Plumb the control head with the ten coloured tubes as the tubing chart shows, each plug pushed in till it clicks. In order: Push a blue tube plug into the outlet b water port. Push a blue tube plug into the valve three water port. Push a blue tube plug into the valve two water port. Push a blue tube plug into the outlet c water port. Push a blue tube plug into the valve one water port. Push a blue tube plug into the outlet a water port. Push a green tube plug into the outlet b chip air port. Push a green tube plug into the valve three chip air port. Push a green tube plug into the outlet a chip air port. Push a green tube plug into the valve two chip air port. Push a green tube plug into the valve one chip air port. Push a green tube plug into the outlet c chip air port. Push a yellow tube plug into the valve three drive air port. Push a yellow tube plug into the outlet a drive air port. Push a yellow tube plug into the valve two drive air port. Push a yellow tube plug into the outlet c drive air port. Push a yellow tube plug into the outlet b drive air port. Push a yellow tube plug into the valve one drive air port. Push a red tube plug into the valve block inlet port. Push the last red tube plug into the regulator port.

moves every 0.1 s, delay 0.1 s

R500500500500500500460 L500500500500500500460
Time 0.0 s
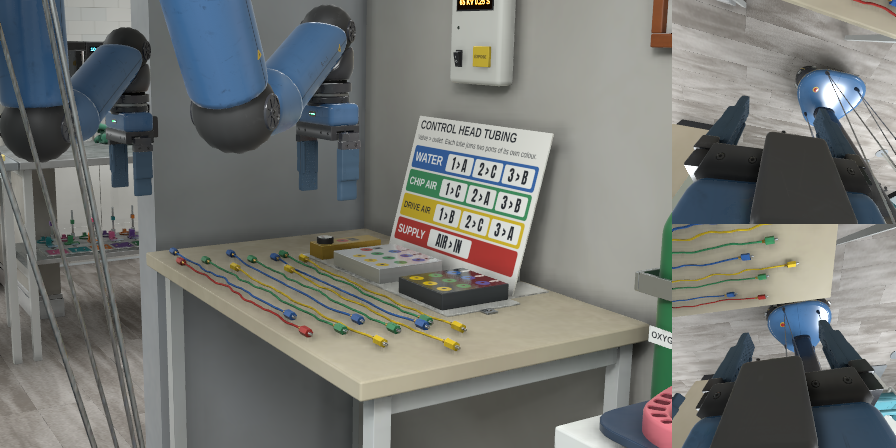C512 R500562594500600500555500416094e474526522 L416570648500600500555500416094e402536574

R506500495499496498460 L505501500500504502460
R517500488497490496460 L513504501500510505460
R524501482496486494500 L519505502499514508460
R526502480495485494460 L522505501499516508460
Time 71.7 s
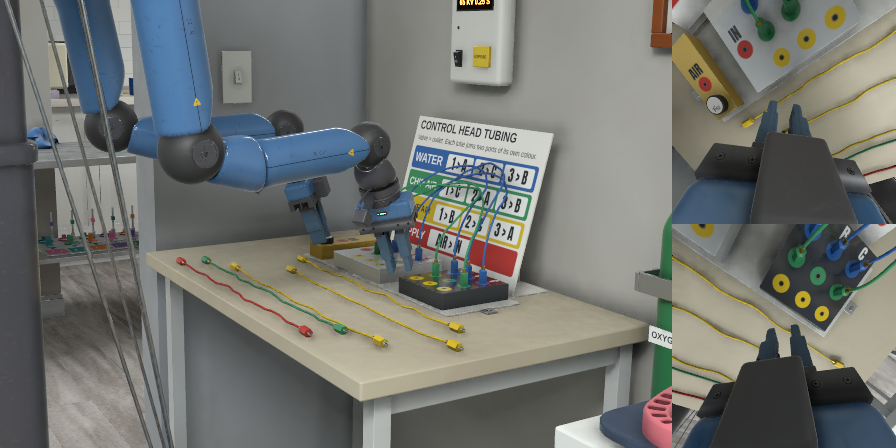C512 R530604650526595515595478477020e450546594 L493604710526596515473522406020e400546684

R485500484484491501500 L473500505507509515500
R486500485484491501500 L473500505507508514500
R485500484484491501500 L472500506508508514500
R485500484484492501500 L472501506508508514500
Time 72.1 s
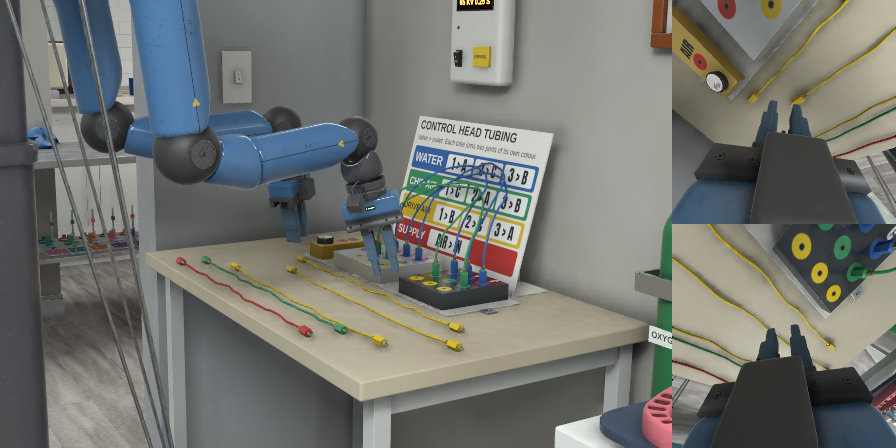C512 R523604643524597495597476496020e448546594 L481604713507597523456524413020e398546684

R485501484484492501500 L473501506507508514500
R485501484483491500500 L473501506507508515500
R485502484483491500500 L472502506507508515500
R485503485484492501500 L472503506507508514500
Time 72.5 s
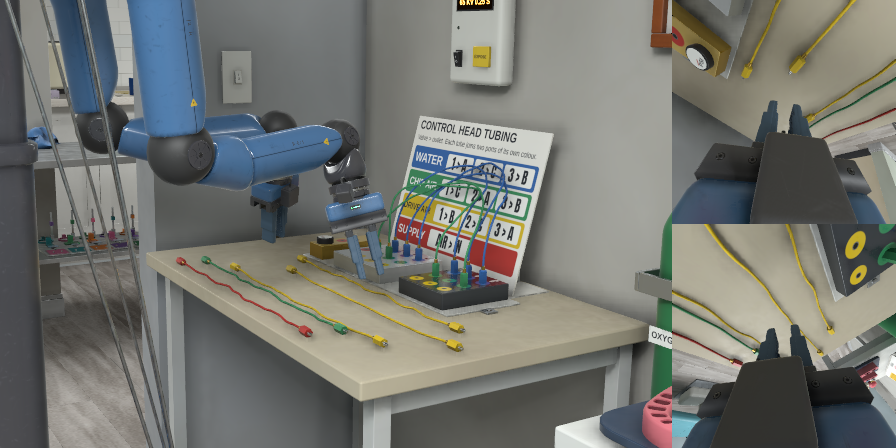C512 R517604636526593474596477515020e446547593 L468605716490594534441522422020e396546683

R485503485484492501500 L473503506508508514500
R484503484484491501500 L473503506508508514500
R484504484484491501500 L473503506507508514500
R485505485484492501500 L473504506507508514500
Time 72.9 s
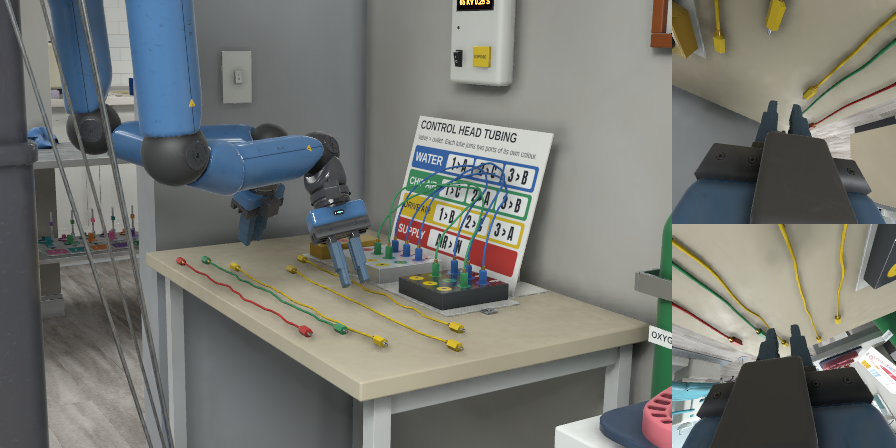C512 R510606629529585456593485532020e444547592 L456606718476585546427516433020e392547682

R486505485485492501500 L473505506507508514500
R486506485485491501500 L473507506507508515500
R486508485484492500500 L474507505507508514500
R488508487487493500500 L477507505506507511500
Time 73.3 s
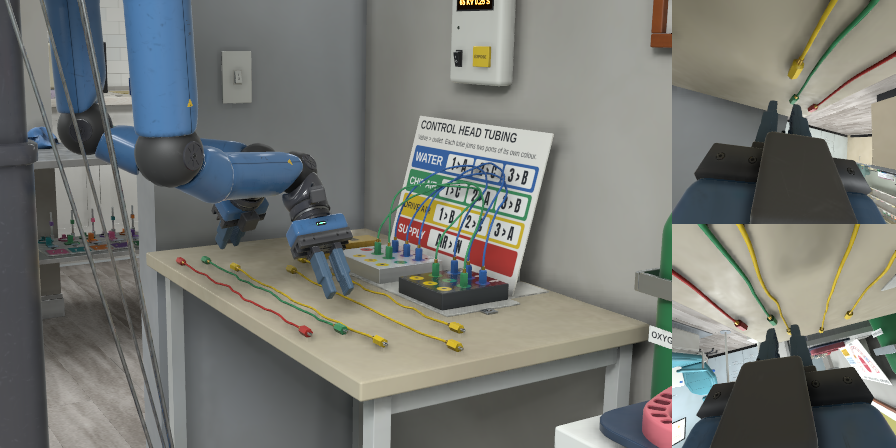C512 R504609622535573441588495546020e443547590 L445609721465573558417505444020e388547682

R490507491490495501500 L482507504505505509500
R494505495494497501500 L490505502503503505500
R499502498 L496502501501501502500
hold
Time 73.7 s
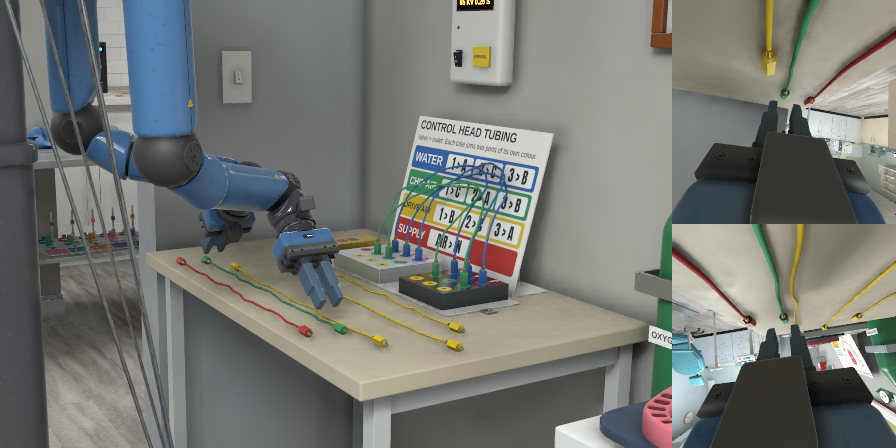C512 R501611619538567436586500552020e443547590 L439611722462567564414500449020e386547682

hold
R499500500
hold
hold
hold
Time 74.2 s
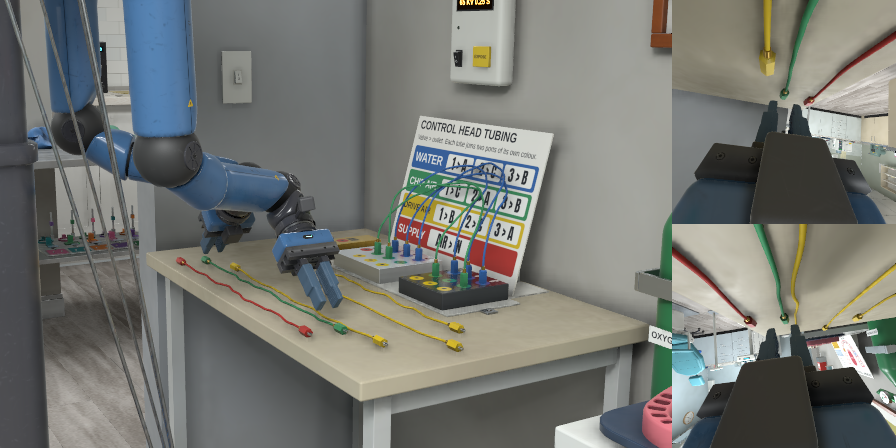C512 R501611619538567436586500551020e442547590 L439611722462567564414500448020e386547682

R505508492 L496508508
R509515484 L491516515500501500500
R508516483 L491516515
R506512488 L494512511
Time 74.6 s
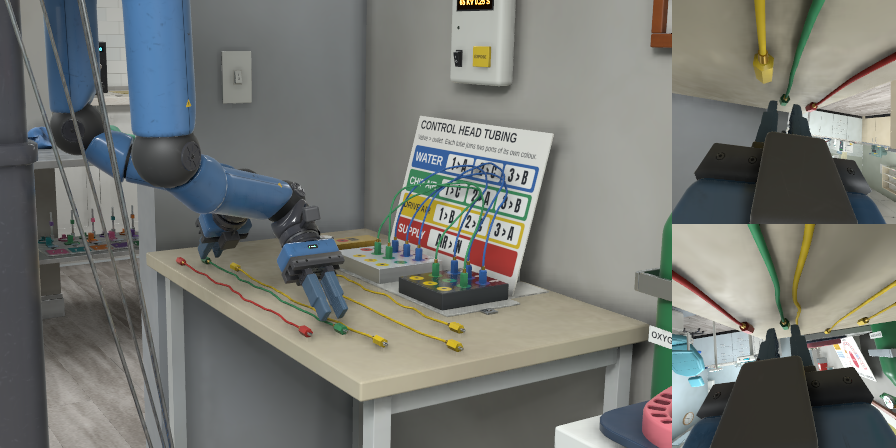C512 R504616614538567436586500551020e442547589 L437616727462567564414500449020e385547681

R503507494 L497506505
R501502498
hold
R500499500500500500480 L500500500500500500480
hold
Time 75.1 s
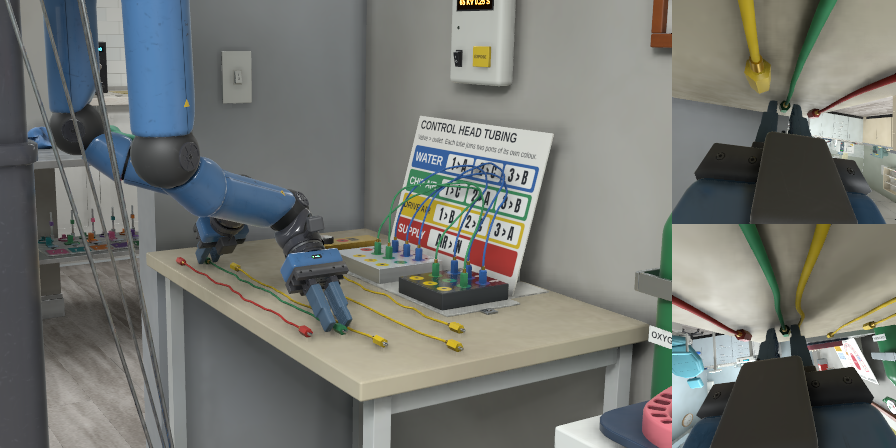C512 R505618613538567436586500551020e442547589 L436618728462567564414500449020e385547681

R500500500
hold
hold
hold
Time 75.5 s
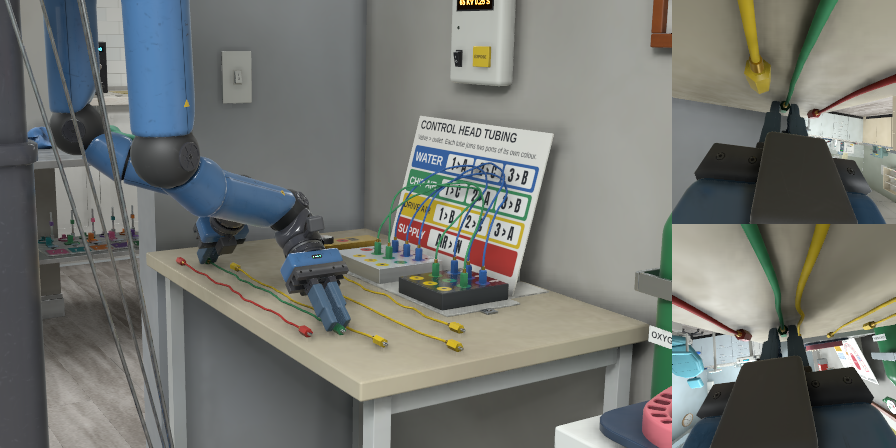C512 R505618613538567436586500551014e442547589 L436618728462567564414500449014e385547681

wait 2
R504487500504500502500 L504487500496500498500
R508475500508501504500 L509475499492499495500
R513470501512502507500 L515470498489498493500
R518469501514502508500 L520469498487498492500
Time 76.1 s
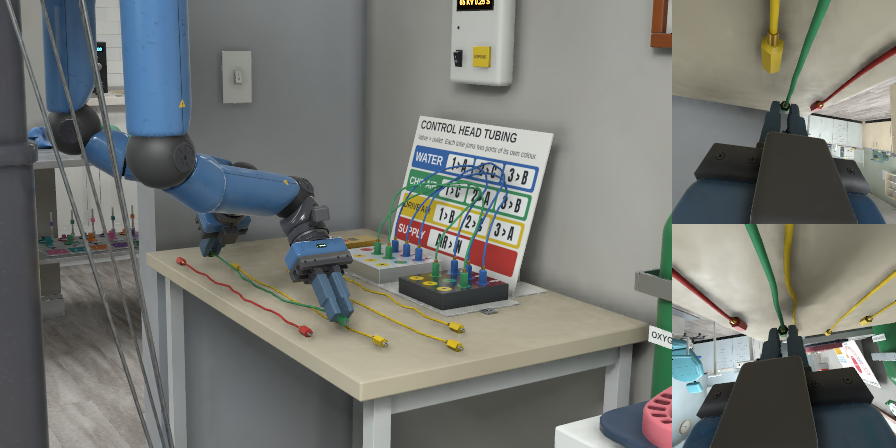C512 R507611613534574442586500550014e439547585 L439611728465574558415500448014e383547681

R522470502514503508500 L524471498486497491500
R524474503514504508500 L527474497485497491500
R526477504515505508500 L529477497486496491500
R526479504515505507500 L530480497486495491500
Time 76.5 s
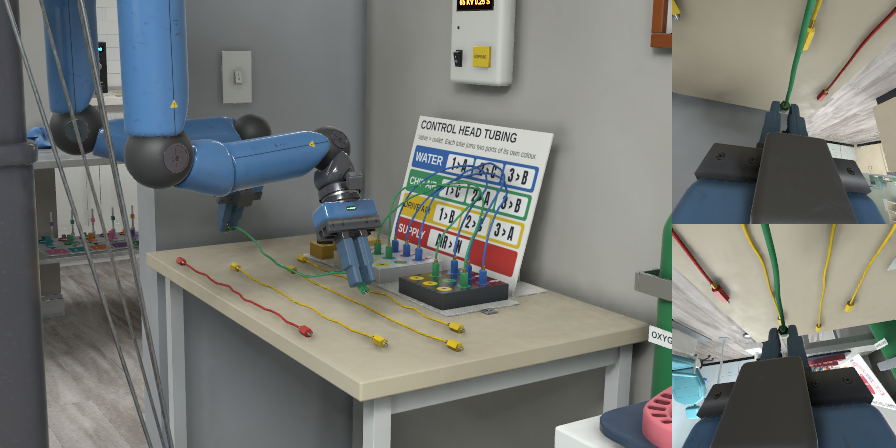C512 R517599614521589459589500546014e443547589 L450599727475589538417500445014e389547682

R525480504514506506500 L530481496487494490500
R525482504514507506500 L530482495487493490500
R525483505514509506500 L531483495488492490500
R524484506514510505500 L532485495489490490500
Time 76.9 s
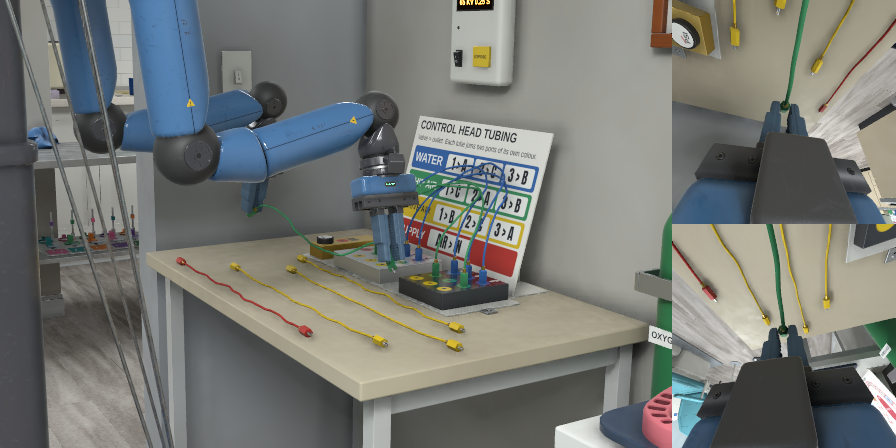C512 R528590616508597479593500537014e454546594 L463591725486597518423501436014e399546686

R523486506513511504500 L532486493490489491500
R522487507512513503500 L531487493491488492500
R519487508510515502500 L528489492493486492500
R517489508508516501500 L527490491495485493500
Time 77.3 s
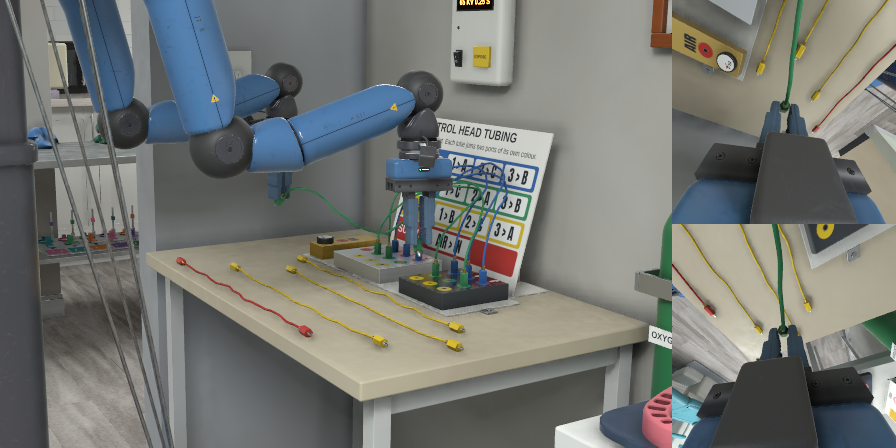C512 R538584619500600498598500519014e465543596 L477585722498600502435500424014e408544690

R515491509507516500500 L526491491496484494500
R513492510506516500500 L525492491497484495500
R511493512505517500500 L524494490498484495500
R509495513505517499500 L523495489498483495500
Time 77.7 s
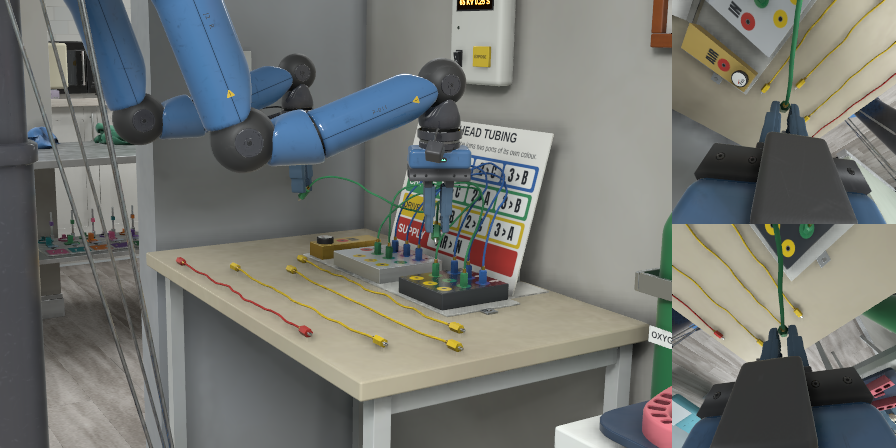C512 R545580623500600508600500494014e471542597 L489581718506600497456500410014e414543691

R508495515505517499500 L523496489498483495500
R506495517505517499500 L524496488498484495500
R505497519505517498500 L525497486499484494500
R504498522507516497500 L527498485499484492500
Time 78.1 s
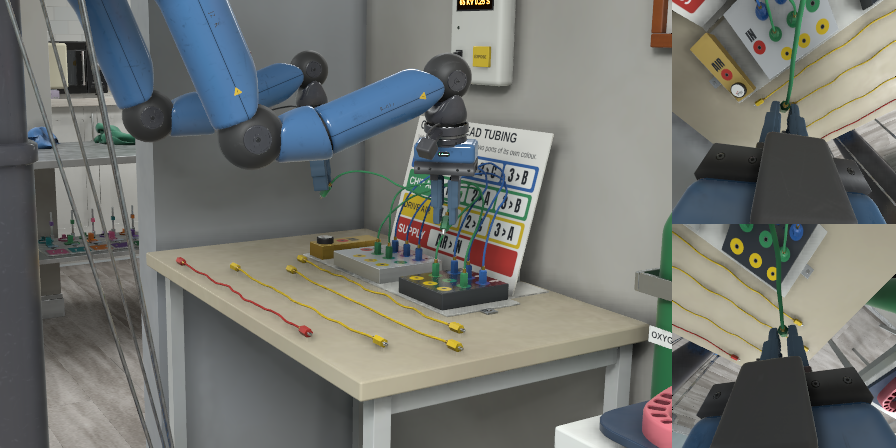C512 R548578630505599514595500468014e472541598 L499580713514599497481500402014e418541691

R504499526509514496500 L529499483499486490500
R503500529511512494500 L531500482499489487500
R502503531513509493500 L531502482499491485500
R502506532514507491500 L530505483500493484500
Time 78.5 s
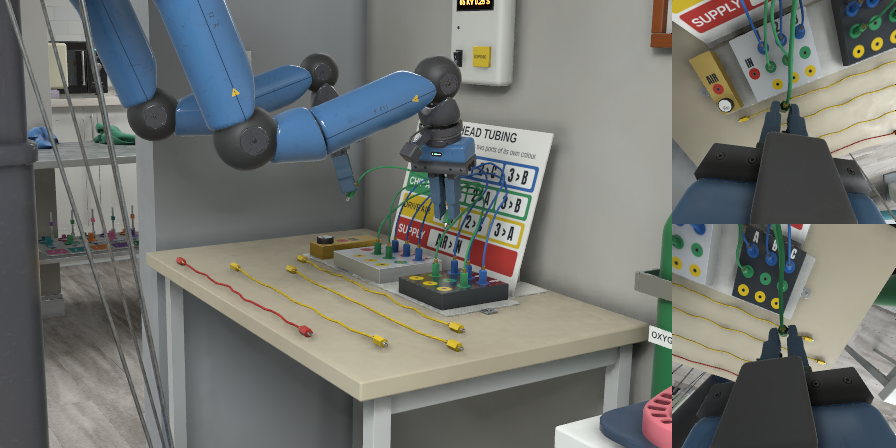C512 R550578642516595526586500449014e467542598 L513580705530595501501500400014e419541688

R502510532515505490500 L529510484501496482500
R502515531515503490500 L528515486501497482500
R504526527514502490500 L526525490501498483500
R505535524513501491500 L524535493502499484500
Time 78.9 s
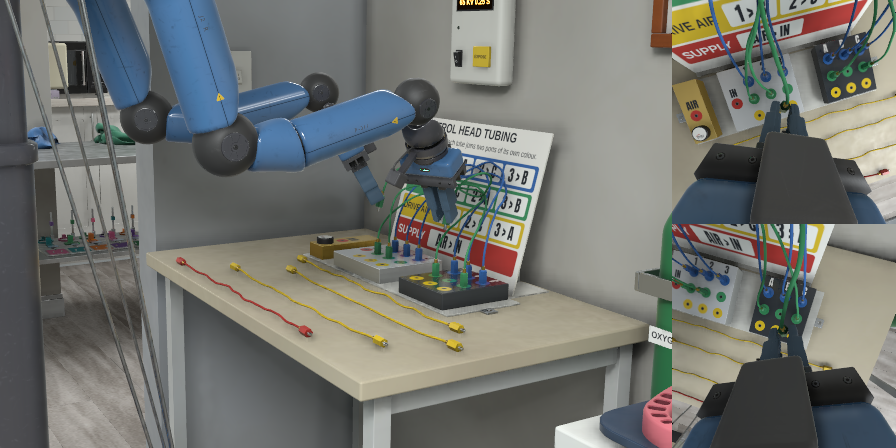C512 R551584656531584544582500443014e460545597 L526585699553585504508500400014e416542685

R505539516510500493500 L517539497501500487500
R505539508506500495500 L510538500501500492500
R503532504503500497500 L505531501501500496500
R501522501501500498500 L502522501
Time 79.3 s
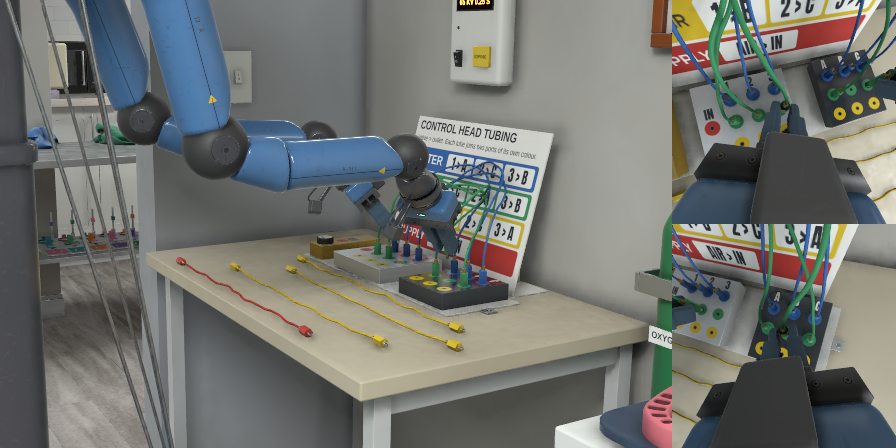C512 R553601662538575554582501442014e459545597 L533602697566575506509500400014e416542685

R500512499 L499512501500501499500
L499504500
R500500500500500500500 L499501500
R500500500
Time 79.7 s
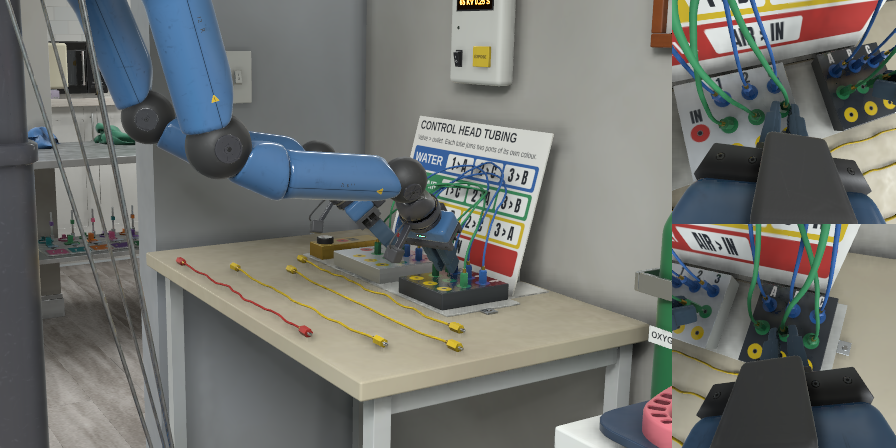C512 R553605662539574555582500442014e460545597 L533606698567574505508500400014e417542685

hold
hold
R500502499 L500502500
R500504499 L500504500501499500500
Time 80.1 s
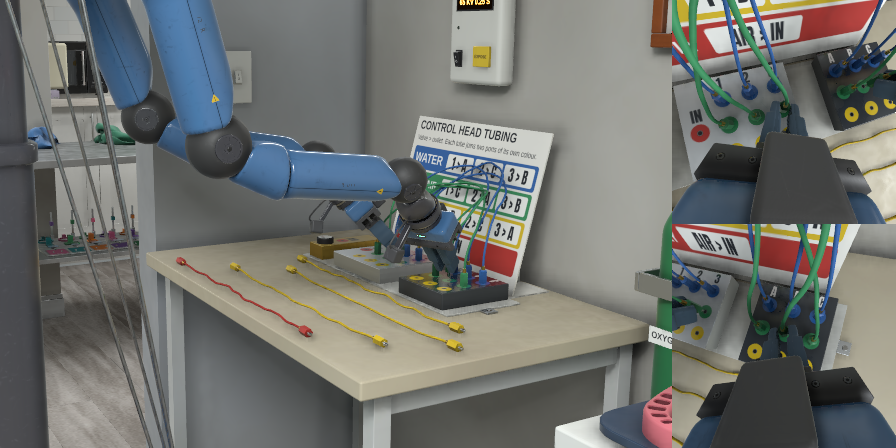C512 R553606662539574555582500442014e460545597 L533607698567574505508500400014e417542685

R500506500 L500505500
R500506500 L500506500500500500500
R500507500 L499507500
R500509500 L499509500
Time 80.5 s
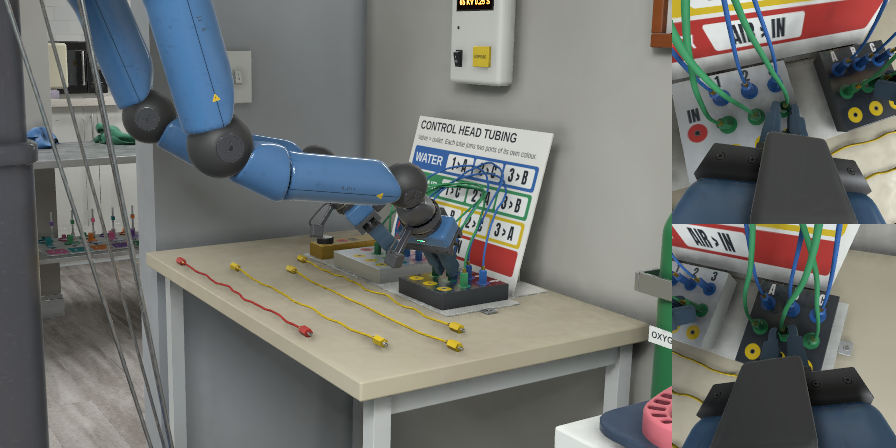C512 R553608662539574555582500442014e461544597 L533608698568573506509501400014e418542685

R500511500499500500500 L500512500
R500513500 L500514500
R500515500 L499515500
R500515500 L499515500
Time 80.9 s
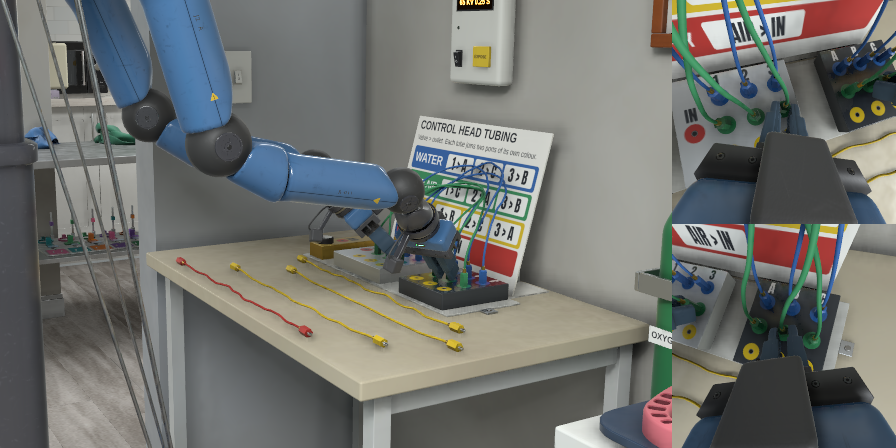C512 R553610663541572556582499442014e461544597 L533610698569572506509501400014e419541685

L499512500
hold
R500507499 L499508500
R500504499 L499505500
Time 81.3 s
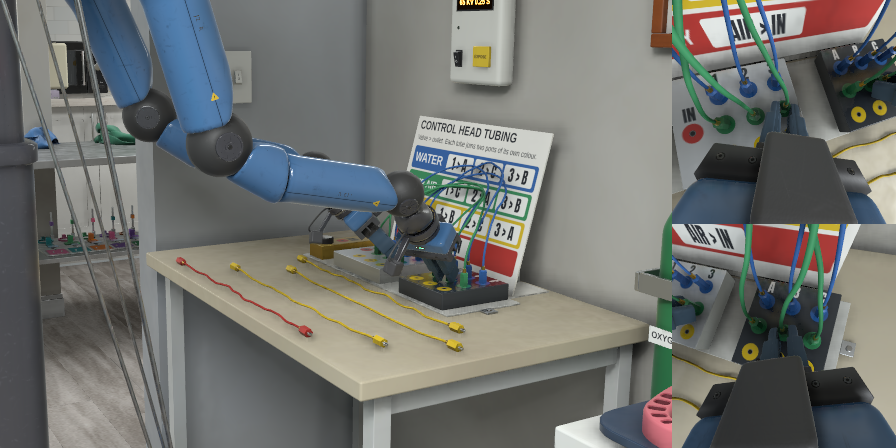C512 R553610663541573556582499442014e461544597 L533610698569572506509500400014e419541685

R500500499 L499501500
R500498499 L500499500
R500497499 L500498500
hold
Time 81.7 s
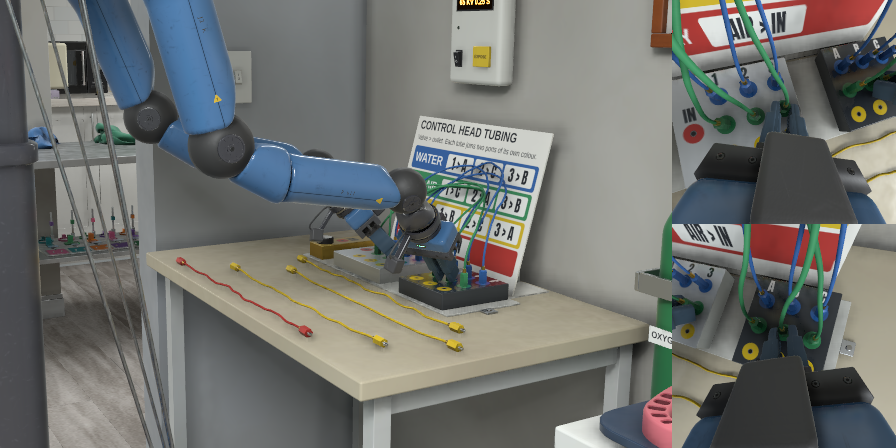C512 R553610663539574555582499442014e461544597 L533610698567574506509500400014e418542685

hold
hold
R500499499 L500500500
R500501499500500500512 L500501500500500500512
hold
